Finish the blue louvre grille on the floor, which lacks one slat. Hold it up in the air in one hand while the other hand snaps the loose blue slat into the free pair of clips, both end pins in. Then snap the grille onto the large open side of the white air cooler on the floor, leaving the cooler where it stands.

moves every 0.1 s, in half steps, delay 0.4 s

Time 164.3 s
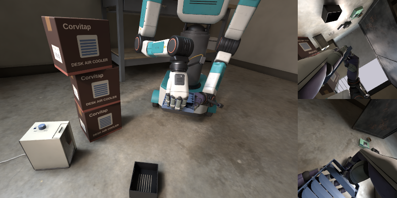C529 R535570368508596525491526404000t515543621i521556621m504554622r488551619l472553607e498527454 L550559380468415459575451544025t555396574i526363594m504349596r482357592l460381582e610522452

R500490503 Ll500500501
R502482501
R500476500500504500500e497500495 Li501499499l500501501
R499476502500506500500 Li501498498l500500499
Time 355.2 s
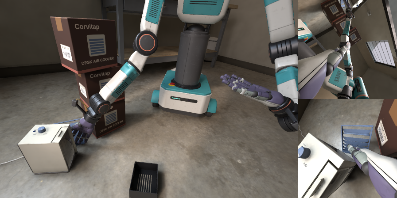C529 R422620360465553423459566563023t556604574i527640593m499645603r482639595l460621580e498521411 L588528357465407504578468446027t556396574i527359592m505350597r483358592l460379580e646518406

R504490493490498505500m503502498r500501499e508508521
R508492488484496510500m502503497r499500501e503510530
R509496489481494510500m506503497
R508500488481494510500m505503497
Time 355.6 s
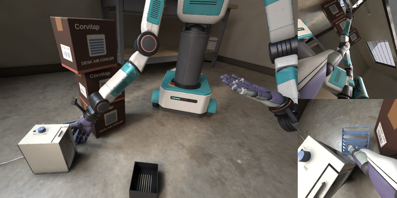C529 R422618361465554423460566564023t556604574i527640593m497644602r483642592l460621580e500522413 L588528357465407504578468446027t556396574i527359592m505350597r483358592l460379580e646518406

R502512494r499500500
R501520498r499500500
R503516500r498500500
R500508500r499500500
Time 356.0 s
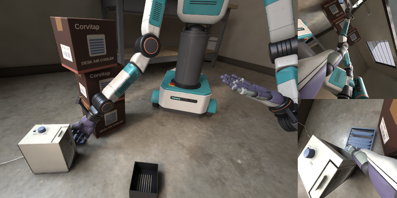C529 R423617358464542417454570555025t556604574i527640593m502648598r483643591l460621580e501524417 L588528357465407504578468446027t556396574i527359592m505350597r483358592l460379580e646518406

R492504503504504498500
R487502502508506497500
R493504502510502495500
R495504503510500498500
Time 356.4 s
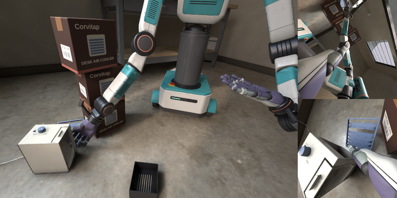C529 R424620358464539415453571553026t556604574i527640593m504649597r482642592l460621580e495522414 L588528357465407504578468446027t556396574i527359592m505350597r483358592l460379580e646518406

R496504505508500499500
R497502503506498500500
hold
hold
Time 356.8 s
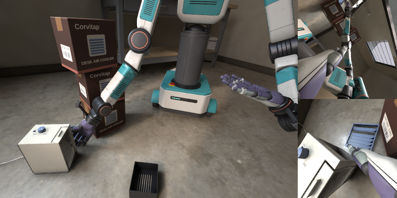C529 R422621359464545418455569557026t556604574i527640593m504649597r482642592l460621580e493520410 L588528357465407504578468446027t556396574i527359592m505350597r483358592l460379580e646518406

hold
hold
hold
hold
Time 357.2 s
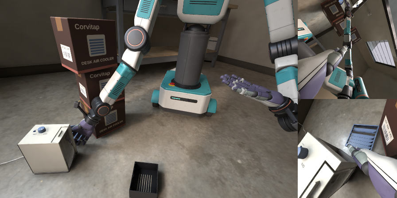C529 R421622359464548420455567560026t556604574i527640593m504649597r482642592l460621580e491518408 L588528357465407504578468446027t556396574i527359592m505350597r483358592l460379580e646518406

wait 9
R500492500e515498489
R497484497e524496479
R487474497501506498500e524484454
R486470498504512495500e518468434
R488476508507516492500e502458430
R493494517509516492500e477464453
R487504521511516494500e464474477
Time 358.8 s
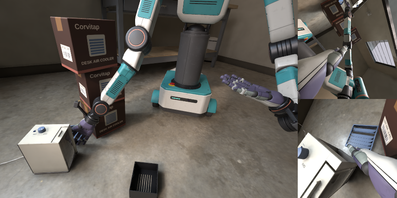C529 R421621360464548420456566560026t556604574i527640593m504649597r482642592l460621580e493518407 L588528357465407504578468446027t556396574i527359592m505350597r483358592l460379580e646517406

R489506512508514494500
R493506508
R499506502
R500508500
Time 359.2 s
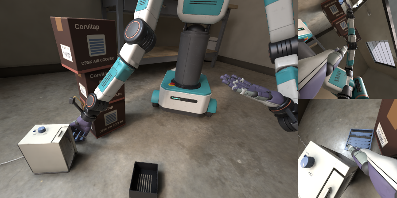C529 R418617362458553427465565567026t556604574i527640593m504650597r482642592l460621580e493511395 L588528357465407504578468446027t556396574i527359592m505350597r483358592l460379580e646517406

R498508499500502500500
R501506498
R503506497497498500500
R501506496494498500500
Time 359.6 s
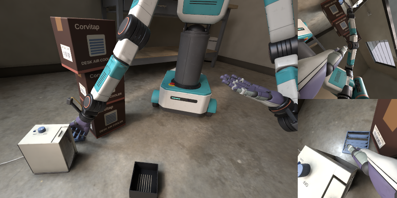C529 R417619363455557431471564571026t556604574i527640593m504650597r482642592l460621580e488510395 L588528357465407504578468446027t556396574i527359592m505350597r483358592l460379580e646518406

R501508496493500502500
R502508494490498502500r496499501
R504508495490498502500r495499501
R502508494489498504500r495499501
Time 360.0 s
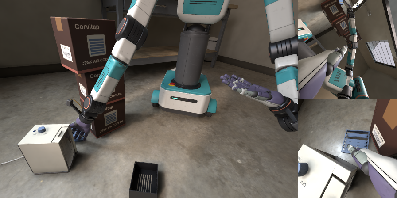C529 R417620363455558432472563572026t556604574i527640593m504650597r485643591l460621580e486510397 L588528357465407504578468446027t556396574i527359592m505350597r483358592l460379580e646517406

R501508493487498502500
R501504493490498505500r496499499
R505504488m496499501r498500499
R509504489495494503500m496498503r500499500
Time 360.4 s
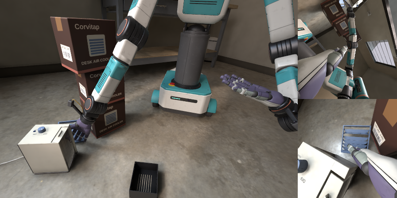C529 R418620362455556431471564571026t556604574i527640593m506649597r486643592l460621580e486511398 L588528357465407504578468446027t556396574i527359592m505350597r483358592l460379580e646517406

R512500489493490502500r502500501
R512498489492490501500m494497505r503500501
R506500490492492501500m493495506
R504500493m493495506r501501499
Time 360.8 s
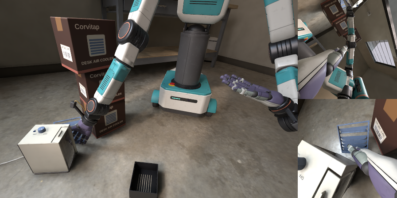C529 R419621360454553429469566569027t556604574i527640593m508652593r479641592l460621580e486513402 L588528357465407504578468446027t556396574i527359592m505350597r483358592l460379580e646518406

Rm492494507
hold
Rm491495506
Rm491495506
